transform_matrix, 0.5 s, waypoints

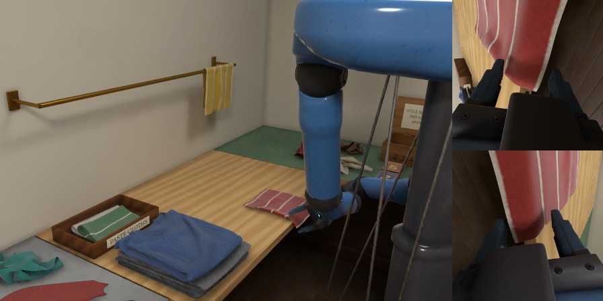R 591 -74 -1, 60 56 -57, 42 39 82, 66. L 481 45 -1, 61 55 -57, -42 -39 -82, 66. Base. Camera -811 684 769, 91 -25 -33, -26 -97 2
right matrix: -0.680 0.423 0.598 0.591 0.733 0.388 0.559 -0.074 0.005 0.819 -0.574 -0.001; gripper: 0.066
left matrix: 0.673 -0.422 0.607 0.481 -0.739 -0.388 0.551 0.045 0.003 -0.820 -0.573 -0.001; gripper: 0.066
base: 0.000 0.000 0.000

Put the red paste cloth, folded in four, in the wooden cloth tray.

right matrix: -0.680 0.424 0.598 0.600 0.733 0.389 0.558 -0.067 0.004 0.818 -0.575 0.009; gripper: 0.065
left matrix: 0.672 -0.422 0.608 0.491 -0.740 -0.388 0.549 0.054 0.004 -0.819 -0.573 0.009
